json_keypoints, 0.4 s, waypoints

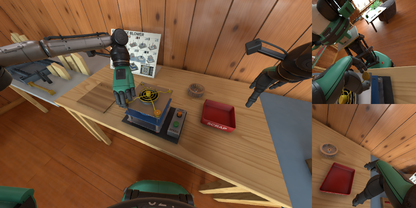R 441 -323 220, 0 0 -100, 82 -57 0, 96, tips 15 -12 123, 21 106 124, 4 106 125, -13 107 122, -28 104 102. L 435 161 165, 2 -1 -100, 99 16 2, 33, tips 15 -23 124, 24 -71 125, 6 -71 125, -10 -40 66, -21 -39 60. Base. Head 4 41. Camera 141 5 487, 66 5 -75, 7 -100 -1
{"right": {"points": [442.0, -323.3, 340.0, 393.9, -290.0, 220.2, 489.1, -356.4, 219.8], "thumb": [15.0, -12.0, 123.1], "index": [21.1, 105.6, 124.2], "middle": [4.0, 106.2, 125.3], "ring": [-12.5, 106.7, 121.6], "little": [-28.1, 104.4, 102.2]}, "left": {"points": [432.6, 162.3, 285.4, 461.0, 165.2, 165.9, 408.6, 156.6, 165.0], "thumb": [14.8, -22.8, 124.2], "index": [24.0, -71.0, 125.3], "middle": [6.4, -70.8, 124.9], "ring": [-9.7, -40.5, 65.9], "little": [-21.1, -38.9, 59.5]}, "base": [0.0, 0.0, 0.000], "head": [0.070, 0.717]}

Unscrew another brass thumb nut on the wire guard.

{"right": {"points": [441.4, -322.9, 340.5, 393.4, -289.6, 220.7, 488.5, -355.9, 220.3]}, "left": {"points": [432.9, 161.7, 286.5, 460.8, 164.6, 166.8, 408.1, 158.5, 166.1], "thumb": [15.0, -22.9, 124.2], "middle": [6.6, -70.4, 125.0], "ring": [-9.7, -40.6, 65.9], "little": [-20.9, -38.8, 59.6]}, "base": [0.1, -0.1, 0.000]}
